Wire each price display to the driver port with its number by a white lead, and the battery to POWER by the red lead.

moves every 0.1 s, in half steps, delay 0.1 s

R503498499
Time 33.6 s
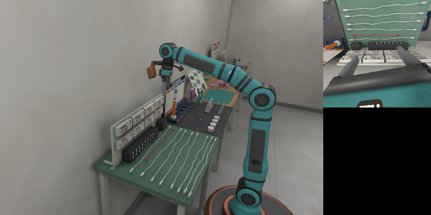C523 R508600554500600500478500402110

B496503500
B486512500
B474523500
B466530500
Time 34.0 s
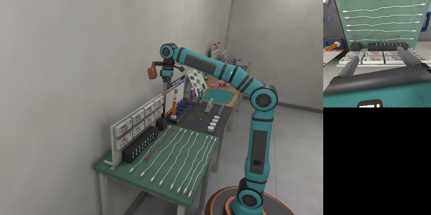C523 R512600549500600500478500402110

B465530501
B472524501
B484513500
hold
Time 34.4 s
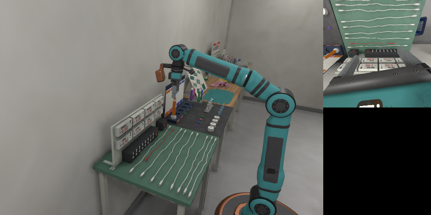C523 R522599535500600500478500402110

hold
hold
hold
hold
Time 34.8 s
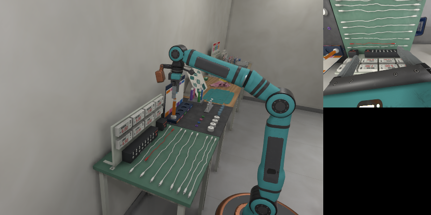C523 R521600536500600500478500402110

hold
R501498498
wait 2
R507510510501508503460
R513524524501514507460
R520542542503524512460
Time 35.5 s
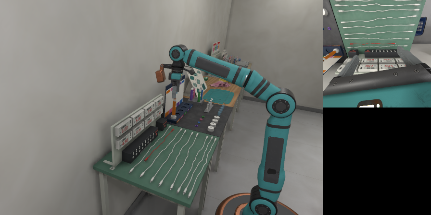C523 R521601537499600500476500403095

R526552554506532516460
R529562562508538517460
R529568566509540518479
R530570569511542518500
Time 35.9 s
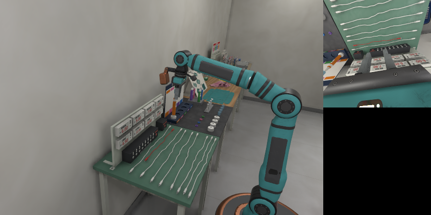C523 R525611546491600504458500409024

R531572570513542519500
R532572572514542518500
R533572571514542518500
R531572572517542517500
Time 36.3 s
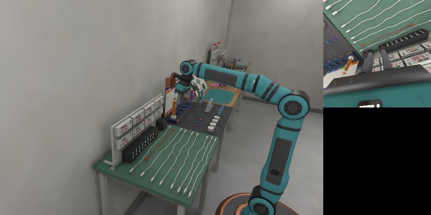C523 R531623559483598514437500423024

R531570570517542515500
R531570570518542513500
R533572571518542513500
R533574571519542511500
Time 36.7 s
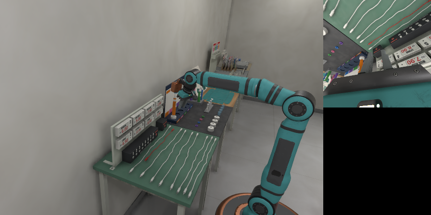C523 R536636571480594527419500441024

R532572568519542511500
R532572568520542509500
R528572568523544508500
R521572565522544506500
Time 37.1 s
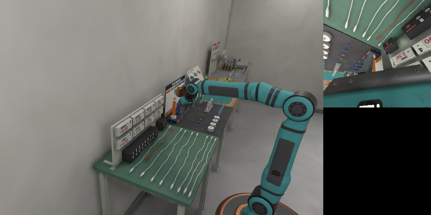C523 R541649583482589542407499463024

R508570559522542504500
R494570550522542504500
R482570544523542502500
R468570536522542501500
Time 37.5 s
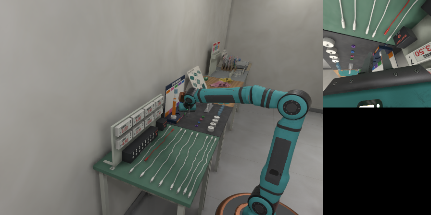C523 R542662593493582556401500488024

R457568531522542499500
R453564525521540499500
R452558522519536498500
R456552519517532497500
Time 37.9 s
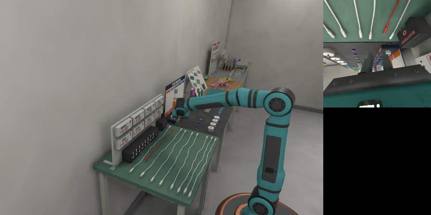C523 R535674599509575566401500513024

R461546517514528498500
R466540515512520499500
R473534511507514499500
R483522508
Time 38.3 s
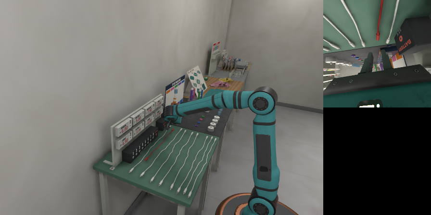C523 R528683602520569570404500528024

R492508503503504499500
R498500499
hold
hold
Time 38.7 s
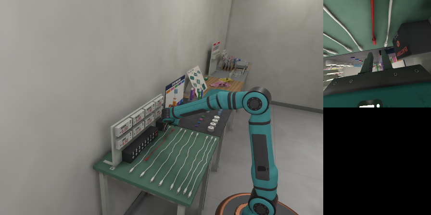C523 R526685603522568570405500530024

hold
hold
R502496496
R502494496
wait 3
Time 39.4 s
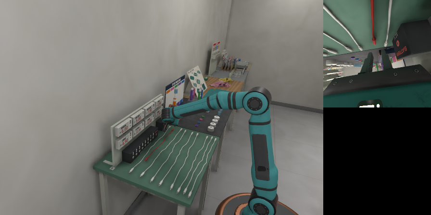C523 R526684603522568570405500530024

R504512497500500500503
R504528497
R504540497498500499500
R504540497
R504534497
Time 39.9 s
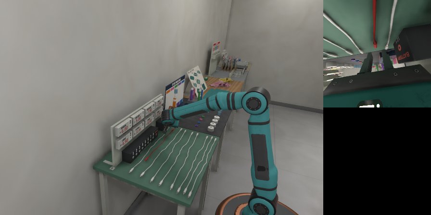C523 R527689603522568570405500530027

R502528496
hold
R501506498
hold
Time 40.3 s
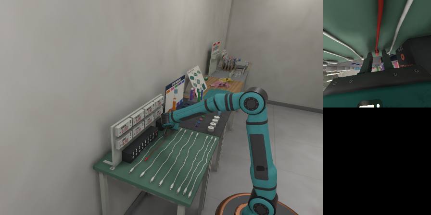C523 R527694603522568569405501530027

hold
R501498498500500500473
hold
hold
hold
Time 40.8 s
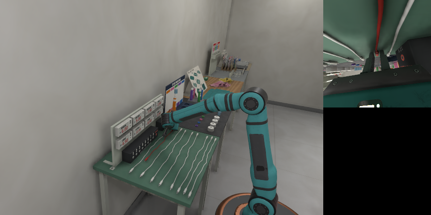C523 R527694603522568569405500530009

hold
hold
R506488496499496502500
R511468494495490502500
R523446489492480503500
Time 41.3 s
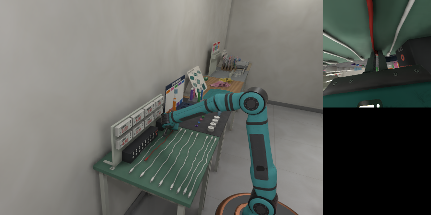C523 R527693603521569569404500528009

R532432484488472503500
R541432477486464502500
R548438472486460502500
R555448466486456502500
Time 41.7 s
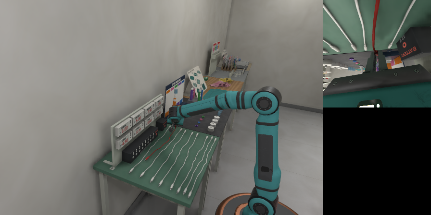C523 R533682599507575566400501509009

R561460464486454502500
R564470462487454500500
R564474462487454499500
R558478465490454498500
